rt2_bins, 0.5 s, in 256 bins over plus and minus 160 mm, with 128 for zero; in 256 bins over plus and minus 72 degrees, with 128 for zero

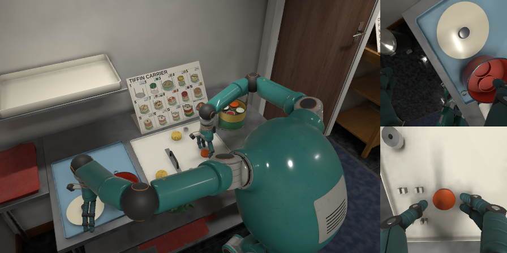R 392 28 831, -1 1 -100, 97 -24 -1, 62, tips 0 -40 145, 12 39 146, -12 39 146. L 371 588 909, 1 -1 -100, 71 -70 1, 126, tips 0 96 131, 12 -95 133, -12 -95 133. Base. Camera -344 722 1844, 59 -48 -65, -64 -77 -1

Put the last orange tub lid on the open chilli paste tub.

0 128 128 120 128 128 128 152 128 132 128 128 126 128 128 126 128 128 128 128 128 128 128 0 128 128 128 128 128 128 128 128 128 128 128 128
